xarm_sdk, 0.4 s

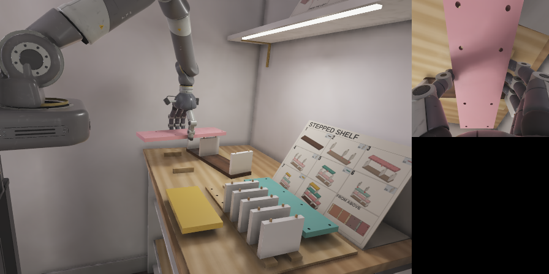R 570 278 163, 0 3 -100, -6 100 3, 103, tips 0 -66 176, 30 61 178, 0 61 178, -30 61 178. Base. Camera 122 -715 419, 48 84 -25, 88 -48 6
arm.set_servo_cartesian([570.0, 277.6, 163.3, 178.3, -0.1, -176.3])
arm.set_gripper_position(577)
arm.move_thumb(0.0, -65.7, 176.1)
arm.move_index(30.3, 61.0, 178.1)
arm.move_middle(0.0, 61.1, 178.1)
arm.move_ring(-30.3, 61.3, 178.3)
base.move(0.0, 0.0, 0.0)

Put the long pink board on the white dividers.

arm.set_servo_cartesian([580.7, 273.5, 167.3, 178.4, -0.1, -202.0])
arm.set_gripper_position(496)
arm.move_thumb(0.0, -32.1, 174.0)
arm.move_index(30.3, 40.8, 177.3)
arm.move_middle(0.0, 42.9, 177.7)
arm.move_ring(-30.3, 44.1, 177.5)
base.move(-0.1, 0.0, 0.0)
